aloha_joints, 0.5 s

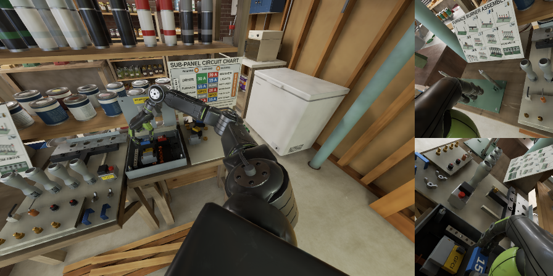R joints 61 59 -44 80 93 -76 -34, 542 -354 947, 0 2 -100, 68 73 1, 34, tips 15 22 124, 23 71 125, 6 72 125, -10 43 56, -22 42 51. L joints 102 30 -68 84 67 -96 49, 574 137 1146, 0 0 -100, -100 0 0, 96, tips 15 12 123, 21 -106 124, 4 -106 125, -13 -107 122, -28 -104 102. Torso joints 376. Base. Head -61 40. Camera 65 -76 1355, 37 -67 -64, -88 -48 0
[1.773, 0.523, -1.181, 1.473, 1.174, -1.680, 0.855, 1.00, 0.015, 0.012, 0.123, 0.021, -0.106, 0.124, 0.004, -0.106, 0.125, -0.013, -0.107, 0.122, -0.028, -0.104, 0.102, 1.067, 1.037, -0.772, 1.403, 1.628, -1.319, -0.592, 0.35, 0.015, 0.022, 0.124, 0.023, 0.071, 0.125, 0.006, 0.072, 0.125, -0.010, 0.043, 0.056, -0.022, 0.042, 0.051, 0.376, 0.000, 0.000, 0.000, -1.066, 0.697]

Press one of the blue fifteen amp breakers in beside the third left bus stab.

[1.772, 0.524, -1.181, 1.475, 1.174, -1.679, 0.855, 1.00, 0.015, 0.012, 0.123, 0.021, -0.106, 0.124, 0.004, -0.106, 0.125, -0.013, -0.107, 0.122, -0.028, -0.104, 0.102, 1.012, 1.055, -0.798, 1.424, 1.631, -1.244, -0.610, 0.20, 0.017, 0.054, 0.113, 0.022, 0.055, 0.121, 0.005, 0.057, 0.120, -0.010, 0.042, 0.056, -0.021, 0.041, 0.052, 0.377, 0.000, 0.000, 0.000, -1.066, 0.697]
